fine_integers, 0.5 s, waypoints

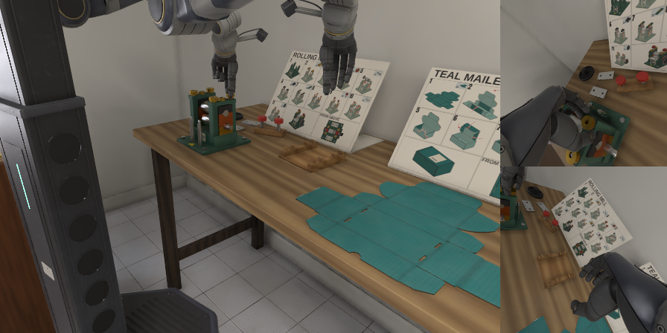R 375 -374 247, 0 0 -100, 94 35 0, 44, tips 15 17 124, 22 76 126, 4 76 126, -13 76 121, -27 78 109. L 440 -24 179, 0 0 -100, -75 -66 0, 31, tips 15 -24 124, 24 -70 126, 6 -70 126, -10 -41 66, -22 -39 59. Base. Camera -405 -717 411, 74 54 -41, 59 -81 0
37510,-37386,24688,17908,25792,-7,4361,1502,1748,12419,2152,7604,12568,413,7613,12573,-1267,7629,12121,-2735,7828,10897,44038,-2370,17914,-28615,12960,-77,3090,1535,-2384,12448,2366,-6994,12577,599,-6954,12558,-982,-4070,6562,-2153,-3940,5907,0,0,0

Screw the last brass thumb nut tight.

37494,-37403,24682,17908,25794,-3,4356,1519,1730,12417,2148,7665,12564,417,7618,12569,-1264,7634,12117,-2741,7843,10896,44041,-2322,17911,-28610,12958,-57,1791,1538,-2992,12450,2368,-6156,12585,599,-6219,12565,-982,-4096,6610,-2131,-3941,5909,-2,-2,0
